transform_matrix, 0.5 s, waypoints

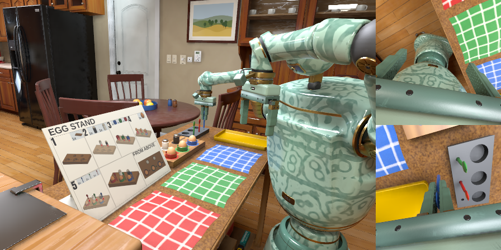R 197 -630 916, -1 0 -100, 63 -78 0, 6. L 348 13 1064, 0 0 -100, 0 -100 0, 110. Base. Camera 788 571 1252, -37 -89 -28, -93 37 4
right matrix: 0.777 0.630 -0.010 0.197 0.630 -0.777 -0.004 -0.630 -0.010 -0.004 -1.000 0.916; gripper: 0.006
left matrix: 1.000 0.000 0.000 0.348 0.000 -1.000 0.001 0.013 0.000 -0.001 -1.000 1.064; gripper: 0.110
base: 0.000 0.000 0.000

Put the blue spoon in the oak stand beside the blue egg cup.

right matrix: 0.777 0.629 -0.003 0.273 0.629 -0.777 0.000 -0.555 -0.002 -0.002 -1.000 0.907; gripper: 0.004
left matrix: 1.000 0.000 0.000 0.348 0.000 -1.000 0.000 0.013 0.000 0.000 -1.000 1.064
